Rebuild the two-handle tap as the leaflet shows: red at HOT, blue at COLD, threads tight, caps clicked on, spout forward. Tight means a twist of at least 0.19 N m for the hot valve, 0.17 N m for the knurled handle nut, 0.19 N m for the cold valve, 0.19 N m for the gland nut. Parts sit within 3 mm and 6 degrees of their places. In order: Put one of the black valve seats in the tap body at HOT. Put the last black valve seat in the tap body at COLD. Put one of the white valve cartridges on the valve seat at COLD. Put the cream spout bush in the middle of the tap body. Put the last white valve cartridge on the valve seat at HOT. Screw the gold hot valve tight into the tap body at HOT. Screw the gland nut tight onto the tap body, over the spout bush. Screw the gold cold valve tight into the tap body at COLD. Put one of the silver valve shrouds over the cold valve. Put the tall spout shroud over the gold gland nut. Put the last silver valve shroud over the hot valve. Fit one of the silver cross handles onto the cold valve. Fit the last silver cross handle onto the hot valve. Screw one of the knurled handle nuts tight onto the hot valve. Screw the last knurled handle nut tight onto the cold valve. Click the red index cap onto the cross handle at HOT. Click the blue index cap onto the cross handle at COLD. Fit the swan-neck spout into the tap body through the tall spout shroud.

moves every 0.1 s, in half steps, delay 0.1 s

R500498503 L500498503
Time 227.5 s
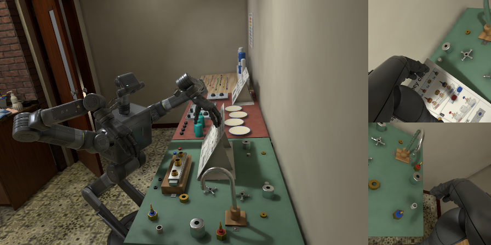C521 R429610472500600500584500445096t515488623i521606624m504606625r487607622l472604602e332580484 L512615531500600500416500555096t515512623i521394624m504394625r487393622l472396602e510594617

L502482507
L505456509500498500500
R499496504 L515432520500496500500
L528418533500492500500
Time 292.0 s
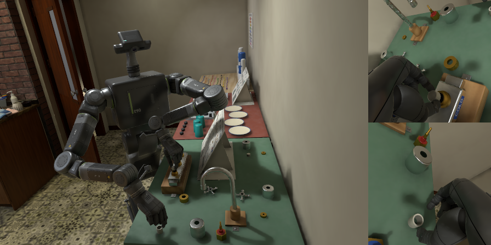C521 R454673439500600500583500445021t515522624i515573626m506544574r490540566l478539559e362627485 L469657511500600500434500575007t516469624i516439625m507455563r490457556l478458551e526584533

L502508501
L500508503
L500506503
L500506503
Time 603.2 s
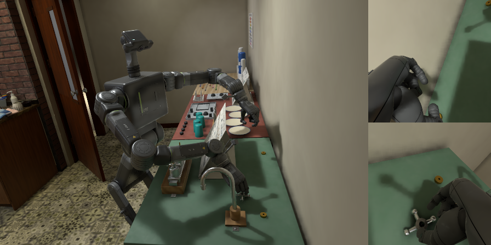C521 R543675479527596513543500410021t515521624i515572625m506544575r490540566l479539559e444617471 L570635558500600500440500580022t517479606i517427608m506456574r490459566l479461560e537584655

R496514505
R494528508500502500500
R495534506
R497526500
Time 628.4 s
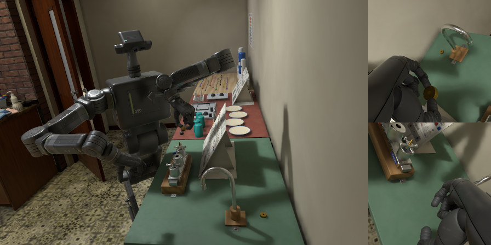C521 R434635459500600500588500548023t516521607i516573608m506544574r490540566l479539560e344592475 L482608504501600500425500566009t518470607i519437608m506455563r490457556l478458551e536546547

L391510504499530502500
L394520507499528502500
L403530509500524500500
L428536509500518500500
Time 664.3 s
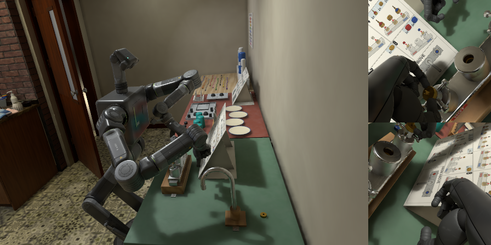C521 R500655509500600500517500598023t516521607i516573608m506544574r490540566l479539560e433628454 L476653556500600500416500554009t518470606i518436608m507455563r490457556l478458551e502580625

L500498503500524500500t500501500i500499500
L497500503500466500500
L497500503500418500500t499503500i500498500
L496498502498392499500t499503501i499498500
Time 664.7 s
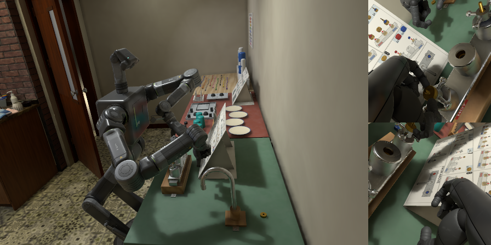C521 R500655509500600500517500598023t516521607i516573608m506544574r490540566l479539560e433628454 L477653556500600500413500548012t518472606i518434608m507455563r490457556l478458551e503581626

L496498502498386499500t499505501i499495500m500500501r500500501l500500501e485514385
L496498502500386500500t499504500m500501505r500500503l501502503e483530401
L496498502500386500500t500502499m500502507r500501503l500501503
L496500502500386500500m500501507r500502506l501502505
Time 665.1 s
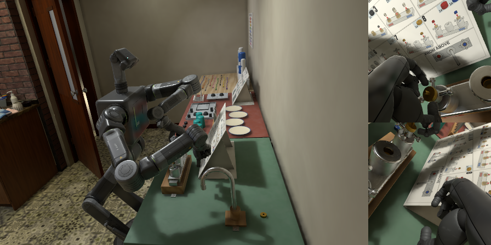C521 R500655509500600500517500598023t516521607i516573608m506544574r490540566l479539560e433628454 L476653556500600500402499480018t517476607i517430608m507456566r490458558l478459553e501584610

L496498502501386498500m500500506l500500503e483514448
L494498501500388500500r500500504l500500503e485496462
L496496499500388500500m500500503r500500502l500500502
L498498499500388500500r500500502
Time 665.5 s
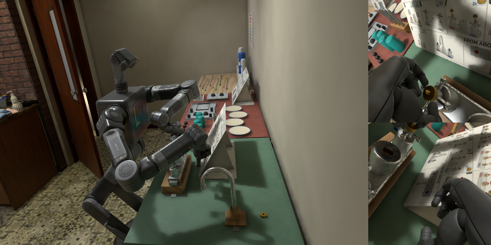C521 R500655509500600500517500598023t516521607i516573608m506544574r490540566l479539560e433628454 L475653555500600499457499410018t517476606i517429608m507457573r490459564l478460558e497590599

L500500500502390501500
L500498500500390500500r500500502l501500501
L499498502500390500500e514512534
L499498502498388499500
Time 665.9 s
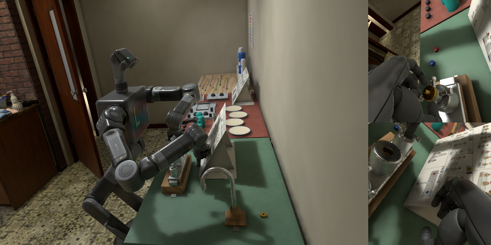C521 R500655509500600500517500598023t516521607i516573608m506544574r490540566l479539560e433628454 L475653555500600500526500403018t517476606i517429608m507457574r490459566l479460559e498594601

L502498501498388499500l500501501
L502498501497390500500
L502498501499390502500
L500498503499390502500
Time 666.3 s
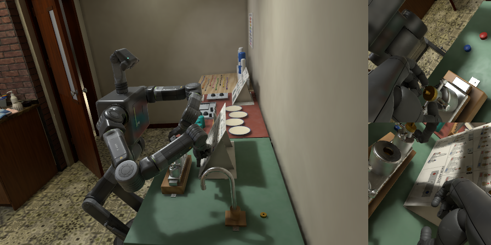C521 R500655509500600500517500598023t516521607i516573608m506544574r490540566l479539560e433628454 L476653555501600500588500452018t517476606i517429608m507457574r490459566l478461560e502596612

L500498503497388500500
L500500503498388499500
L502500504498390499500
L502498504498388499500
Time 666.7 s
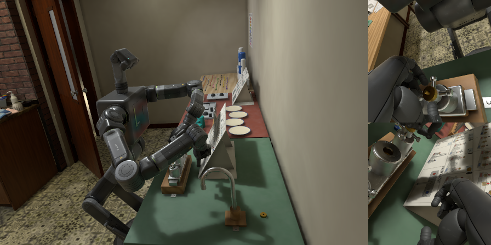C521 R500655509500600500517500598023t516521607i516573608m506544574r490540566l479539560e433628454 L477653555500600501592499540018t517476606i517429608m507457574r490459566l478461560e504595637

L499498504497392497500t500498500i500503499
L496496505496418499500t501495500i501505499e485440550
L497496503497446500500i501505500e485430521
L499498502498462499500t500497500i500505500e486426501
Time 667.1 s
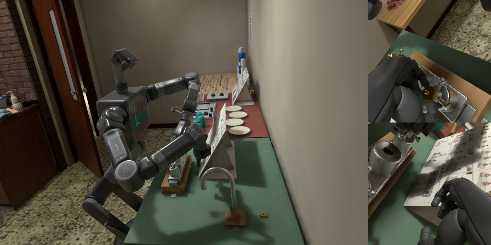C521 R500655509500600500517500598023t516521607i516573608m506544574r490540566l479539560e433628453 L477653555500600500555500584013t517473606i517433607m507457574r490459566l478461560e503587647

L499498502498466499500i500505500e483422489
L496500505498466499500i499500500e478416480
L492498504499468502500t501497499i501504498m500500499r500500499l501500499e460378447
L496498505500476500500t501491496i502510495m500500497r500500497l501500497e452378433
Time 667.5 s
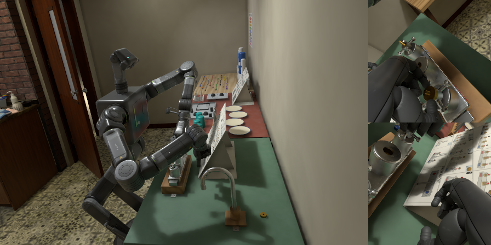C521 R500655509500600500517500598023t516521607i516573608m506544574r490540566l479539560e433628454 L477653555500600500532500595011t517472606i517435608m507457574r490459566l478461560e499570646

L500498503501486498500t502486493i503515492
L500498503t502487494m500500497r500500497l501500497
Lm500500497r500500497l501499497
Lt501488496i503514494m500500497
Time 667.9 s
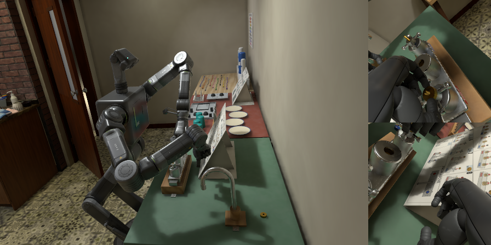C521 R500655509500600500517500598023t516521607i516573608m506544574r490540566l479539560e433628454 L477653555500600500523500597009t518471606i518436608m507457571r490460563l479461557e492554637

Lt500491497i502512495m500500497r500500497l500500498
Lt499489496i502513494m500500497l500500498
L496500502500516500500t500487494i502515492m500500497r500499497l500500498
L497500500500544500500t500486493i503516491m500500497r500499497l500499498e547606553
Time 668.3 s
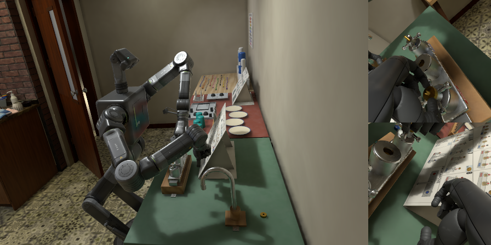C521 R500655509500600500517500598023t516521607i516573608m506544574r490540566l479539560e433628454 L477653555500600500524499597009t519470606i518436608m507457567r490460560l479461554e492554637

L499500502499564502500t500485493i503516491m500500497
L497500503500580500500m500499498r500499498l500499499
L496500502500596500500l500499499
L496500502500608500500
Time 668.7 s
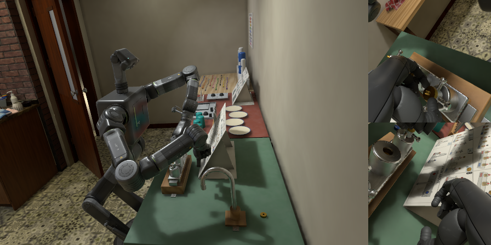C521 R500655509500600500517500598023t516521607i516573608m506544574r490540566l479539560e433628454 L477653555501600500567499575009t519470606i517436608m507456563r490459557l478459552e501577644

L496500502499616502500m500499499r500499499l500499499
L496500502500616500500
L496500502500614500500
L497500503500614500500
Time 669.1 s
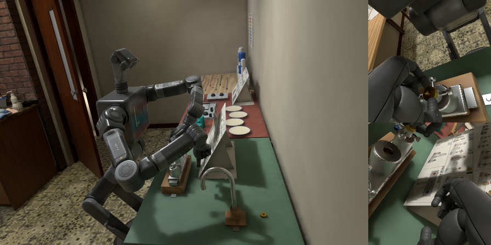C521 R500655509500600500517500598023t516521607i516573608m506544574r490540566l479539560e433628454 L476653555500600500600500493009t519470606i518437608m507455562r490458556l478458551e504590624

L497500503500614500500
L496500505501614498500e484528415
L496500505501614498500
L497500503501612498500e481512438
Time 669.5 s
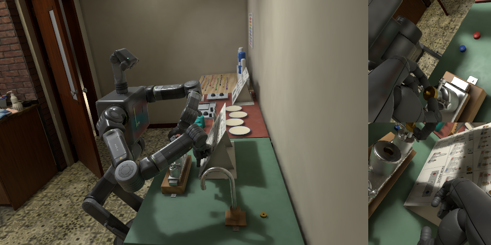C521 R500655509500600500517500598023t516521607i516573608m506544574r490540566l479539560e433628454 L476653555500600499570499428009t519470606i518437608m507455562r490458556l478458551e502592611

L497500503501612498500
L497500503500600500500
L497500503500580500500
L497500503500560500500
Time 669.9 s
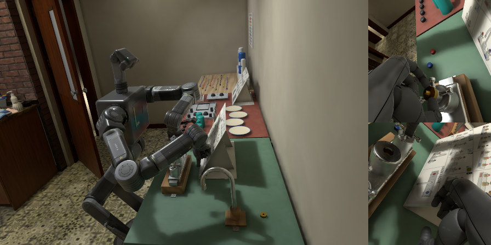C521 R500655509500600500517500598023t516521607i516573608m506544574r490540566l479539560e433628454 L475653555500600500502500400009t519470606i518437608m507455562r490458556l478458551e498592601

L499500502501552498500
L499500502500550497500
L499500502498550499500
L499500502500550500500t499486493i504517490r499499500
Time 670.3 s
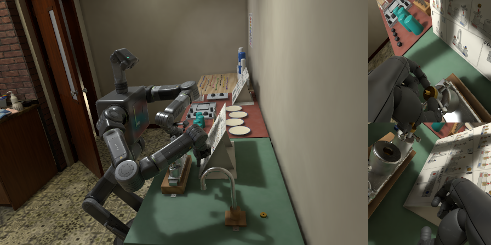C521 R500655509500600500517500598023t516521607i516573608m506544574r490540566l479539560e433628454 L476653556501600500464500407009t519470606i518436608m507455562r490458556l478458551e497590599

L499500502500550500500
L499500502500550500500
L499500502500550500500
L499500502500550500500
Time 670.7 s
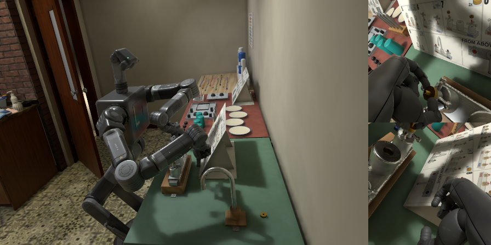C521 R500655509500600500517500598023t516521607i516573608m506544574r490540566l479539560e433628454 L476653556500600501429501429009t519470606i518436608m507455562r490457556l478458551e497586600

L499500502499550502500
L499500502497550500500e511508524
L499500502498552499500e513520526
L499500502500550500500
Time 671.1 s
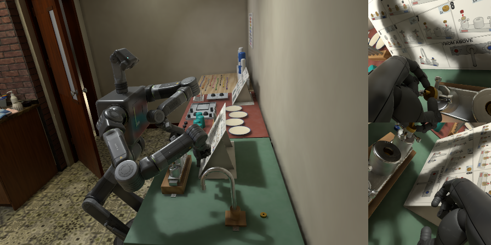C521 R500655509500600500517500598023t516521607i516573608m506544574r490540566l479539560e433628454 L476653556500600500410500455009t519470606i518436608m507455562r490457556l478458551e498586603

L499500502500550500500e509500528
L499500502500550500500
L499500502500550500500e501462527
L499500502499550502500
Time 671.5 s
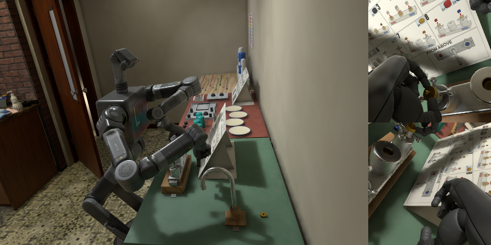C521 R500655509500600500517500598023t516521607i516573608m506544574r490540566l479539560e433628454 L476653556501600500400501495009t519470606i518436608m507455562r490457556l478458551e500583611

L499500502499550502500
L499500502500550500500
L499500502500550500500e509502549
L499500502500550500500
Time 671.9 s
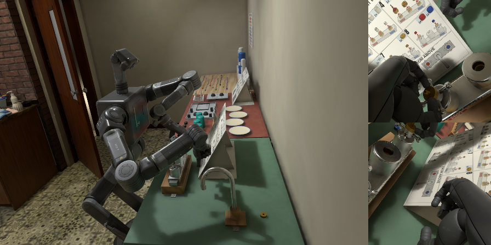C521 R500655509500600500517500598023t516521607i516573608m506544574r490540566l479539560e433628454 L476653556501600500404500527009t519470606i518436608m507455562r490457556l478458551e501580617

L499500502499552502500
L499500502500552500500
L499500502500550500500
L497500500500542500500
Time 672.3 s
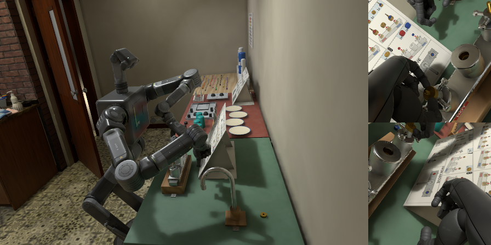C521 R500655509500600500517500598023t516521607i516573608m506544574r490540566l479539560e433628454 L477653556501600500420500560009t519470606i518437608m507455562r490457556l478458551e503580629

hold
L496500502497506500500
hold
L496500502500500500500t497486493
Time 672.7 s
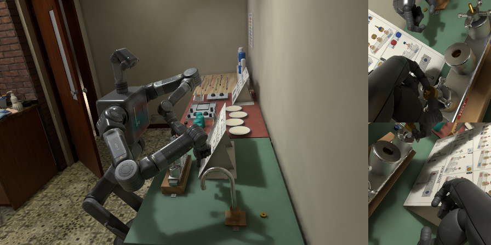C521 R500655509500600500517500598023t516521607i516573608m506544574r490540566l479539560e433628454 L477653556501600499430501571009t520470606i518437608m507455562r490457556l478458551e503579635

L499498502
hold
hold
hold
Lt497490496i502512494
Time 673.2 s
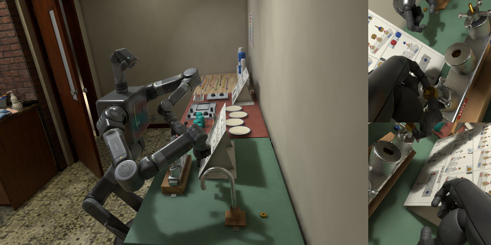C521 R500655509500600500517500598023t516521607i516573608m506544574r490540566l479539560e433628454 L477653556500600500429500571009t520470606i518437608m507455562r490457556l478458551e503579635

L496500502t499498499i500503499
Lt500501500i500499500
L497500503500492500500t500502500i500498500
L497498503500462500500t500503501i500498500
L497498503500430500500t500503501i500498500
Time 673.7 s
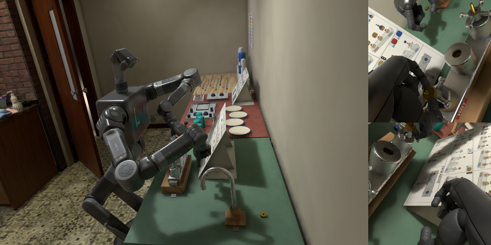C521 R500655509500600500517500598023t516521607i516573608m506544574r490540566l479539560e433628454 L477653556500600500422500563012t520472607i518434609m507455562r490457556l478458551e503580632

L496498502500412500500t499505500i499494500m500501503r500501502l500501501
L496498502500408500500t498497499i500501499m500502512r501503510l501503509
L497498503500408500500t498494499i500501499e487510415
L497498503501414498500t499495500i500501499r500501507e490534430
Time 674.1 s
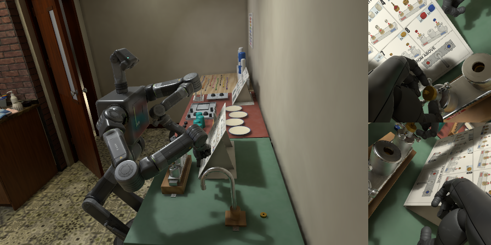C521 R500655509500600500517500598023t516521607i516573608m506544574r490540566l479539560e433628454 L476653556499600499400499503011t518472606i517433608m507457572r490460564l479461558e501583613

L497498503501446498500t500497500
Lt500501499i500502499
L500498503t500496497i501508497m500499498r500500498l500499498
Lt501489495i502513495m500500497r500500497l501500497
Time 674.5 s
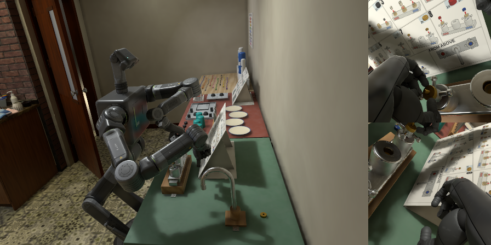C521 R500655509500600500517500598023t516521607i516573608m506544574r490540566l479539560e433628454 L476653556500600500402500479010t517471606i517434607m507457574r490460566l479461559e500588608

Lt501488495i502512495m500500497r500500497l501500497
Lt501487495i502512495m500500497r500500497l501500497
L499498502500502500500i502513494m500500497r500500497
L499498502500520500500t501489495i502512495m500500497r500500497l500500498
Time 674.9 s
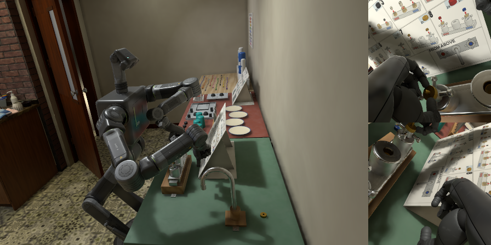C521 R500655509500600500517500598023t516521607i516573608m506544574r490540566l479539560e433628454 L476653556500600500402500480009t517470606i518435607m507457570r490460562l479461556e500588608

L500500503500540500500t501490495i502511495m500500497r500500497l500500498e499466520
L502500501498550499500t500489495i502512495m500500497l500499498
L500498500500552500500t500488494i503513493m500500497r500499497l500499498
L500498500500552500500t499486493i503515492m500500497l500499498
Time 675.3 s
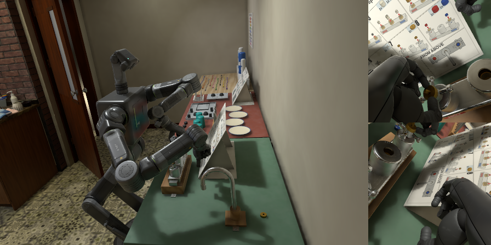C521 R500655509500600500517500598023t516521607i516573608m506544574r490540566l479539560e433629454 L476653556500600500400500507008t520469606i518436608m507456566r490460559l479460553e501583613

Re499500502 L502500501500552500500t499485493e508498550
L500500500500552500500m500499498r500499499l500499499
L500500500500548500500
L500500500498532499500
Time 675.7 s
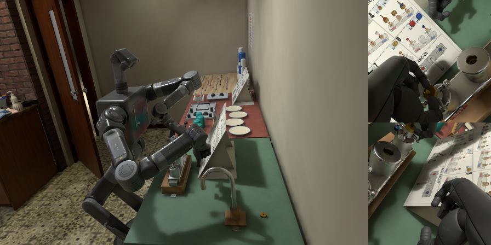C521 R500655509500600500517500598023t516521607i516573608m506544574r490540566l479539560e433628454 L476653556500600500410500543009t521469606i518436608m507456563r490459557l478459551e502581623

Lt497485493r499499499
hold
hold
L499498502500500500500
hold
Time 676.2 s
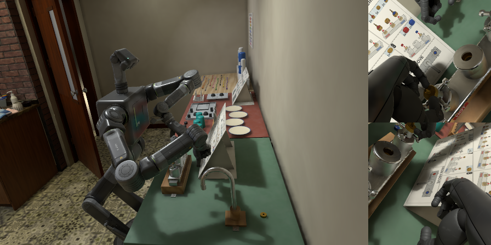C521 R500655509500600500517500598023t516521607i516573608m506544574r490540566l479539560e433629454 L476653556500600500414500551009t522469606i517435608m507456563r490458556l478459551e503581627

hold
Lt495486493i503516491m500499500r500499500
L499498502500500500500
hold
hold
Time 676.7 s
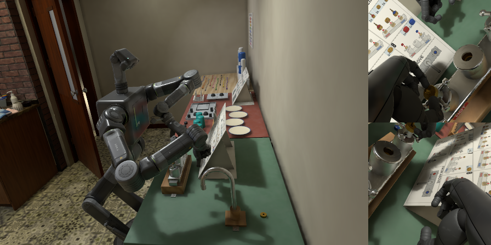C521 R500655509500600500517500598023t516521607i516573608m506544574r490540566l479539560e433629454 L476653556500600500413500550009t522469606i517436608m507455563r490457556l478459551e503580627

hold
Lt497490495i502512494
Lt499497499i501504499
Lt500501500i500499500
Lt500502500i500498500
Lt500503501i500498500
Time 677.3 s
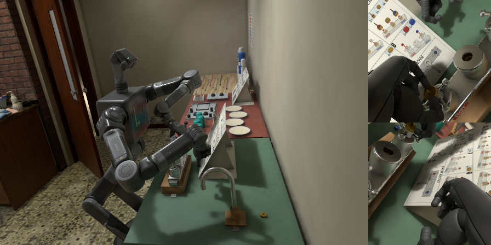C521 R500655509500600500517500598023t516521607i516573608m506544574r490540566l479539560e433629454 L477653556500600500414500550011t522470607i517434608m507455563r490457556l478459551e503580627

Lt500503501i500498500
Lt498506500i499494499m500501502r500501502l500501501
Lt497506500m500502506r500502503l500501503
Lt496504500m500502507r500503504
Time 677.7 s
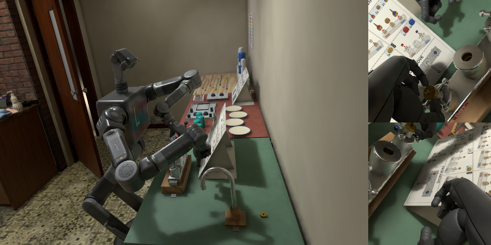C521 R500655509500600500517500598023t516521607i516573608m506544574r490540566l479539560e433629454 L476653556500600500414500550017t521475607i517430608m507455564r490458557l478459552e503580627

Lt497502499i500499500m500501507r500501506l501501505
Lm500500505
Lr500500504l500500503
Lt499500500m500500502l500500502
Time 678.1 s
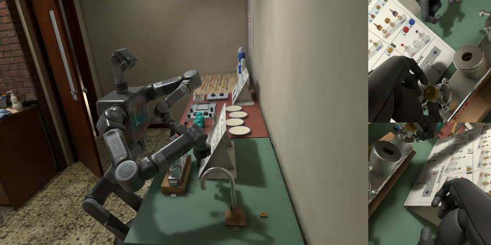C521 R500655509500600500517500598023t516521607i516573608m506544574r490540566l479539560e433629454 L477653556500600500414500550021t518478606i517428607m507457573r490459564l479460557e503580627

Lr500500502
hold
R503496500500504500500 L499492504r500500501l501501501
R520488488500516503500 L505468509500502500500t500497499i500503499m500500499r500500499l501500500
R543482473500532503500 L518444519t500499500i500501500m500499500r500500501l500500501
R561482462502548504500 L536432542t500497499i500503499m500500499r500500499l500500499
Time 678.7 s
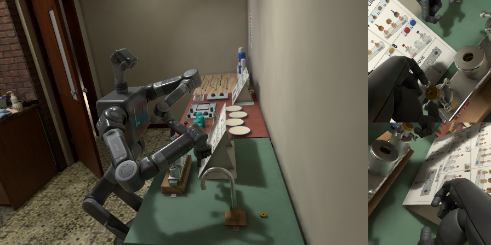C521 R502654508499600501522500598023t516521607i516573608m506544574r490540566l479539560e433628454 L477650557500600500414500551020t517477606i517429607m507457574r490460566l479461559e502579629

R571488454501558506500 L551432564t500501501i500499501m500500501r500500501l500500501
R574492450503562505500 L558440578
R573494448503564505500 L559446583
R571496447503566505500 L555450588
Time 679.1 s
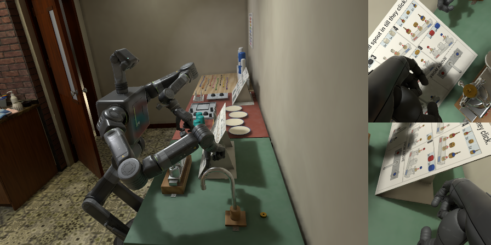C521 R516652498496600503558500582023t516521607i516573608m506544574r490540566l479539560e436626454 L487637568500600500414500551018t517477606i517429608m507457574r490460566l479461559e498572652

R570498446505570504500 L552454591
R565502445506570502500 L547456595
R563502445504570501500 L543460596e423518610
R560504445504572501500 L537462600e417522603
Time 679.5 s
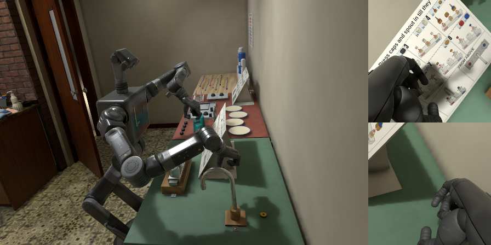C521 R531652486495599510589500545023t516521607i516573608m506544574r490540566l479539560e439626456 L499628587500600500414500551019t517477607i517429608m507457574r490460566l478461560e486574679

R555508444506574499500 L531462605
R550510445506572499500 L524464604
R548512444507576498500 L518466608
R544514446507576498500 L513470608
